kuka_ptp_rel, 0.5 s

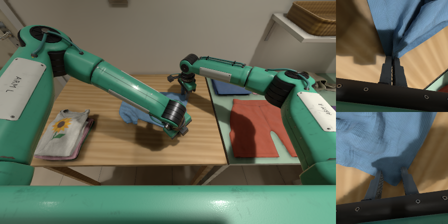R joints 78 22 -92 73 81 -80 -63, 683 -98 16, 1 1 -100, 90 43 1, 34. L joints 96 11 -117 118 -117 58 157, 437 -59 39, 23 -20 -95, 61 -73 30, 3. Torso joints 569. Base. Head 0 53. Camera 130 -1 592, 60 0 -80, 0 -100 0

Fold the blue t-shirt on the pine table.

R: PTP_REL {A1 -0.30, A2 -0.15, A3 -0.03, A4 -0.38, A5 -0.15, A6 0.23, A7 -0.20}
L: PTP_REL {A1 0.00, A2 0.01, A3 0.00, A4 -0.09, A5 0.09, A6 -0.05, A7 -0.12}
L: GRIP(1.4)
